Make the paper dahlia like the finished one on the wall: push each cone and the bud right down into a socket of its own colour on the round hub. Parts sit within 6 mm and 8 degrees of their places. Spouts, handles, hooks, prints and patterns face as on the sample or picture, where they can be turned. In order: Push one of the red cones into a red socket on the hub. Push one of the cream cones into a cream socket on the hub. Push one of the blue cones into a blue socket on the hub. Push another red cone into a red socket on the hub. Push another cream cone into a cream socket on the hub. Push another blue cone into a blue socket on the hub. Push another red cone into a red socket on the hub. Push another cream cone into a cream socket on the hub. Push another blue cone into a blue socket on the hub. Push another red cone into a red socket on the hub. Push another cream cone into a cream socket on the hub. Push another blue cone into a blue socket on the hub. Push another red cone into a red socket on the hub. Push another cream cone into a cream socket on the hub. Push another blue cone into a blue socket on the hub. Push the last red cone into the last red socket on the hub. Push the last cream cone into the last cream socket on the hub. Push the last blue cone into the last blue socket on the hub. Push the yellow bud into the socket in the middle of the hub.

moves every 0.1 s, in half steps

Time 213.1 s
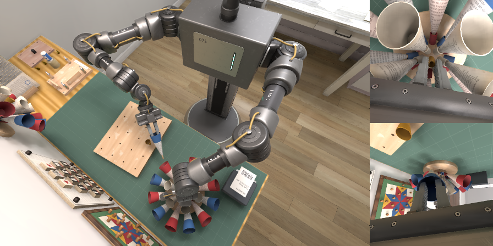C566 R454691315521566428588519543017e386632400 L483713257489599500497500600014e541627288

R576530457490528458500
R575534443491524466500e533578445
R563538436494514478500e540566443
R546538435496506489500e539552451
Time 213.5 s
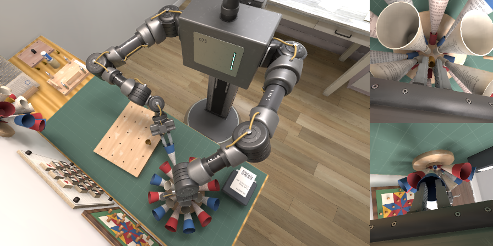C566 R469699303523557421596500528017e393648389 L483713257489599500497500600014e540627288

R526530446
R511520465
R503510484
hold
